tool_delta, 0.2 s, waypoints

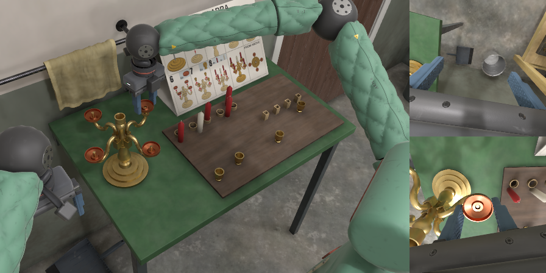R -112 824 868, -1 100 -3, 65 3 76, 47. L -246 719 414, 0 100 0, -79 0 -62, 110. Base. Camera 1019, 5 74 68, 100 -7 0

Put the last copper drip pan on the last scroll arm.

R499500504500500500497 L500500500 B500500500
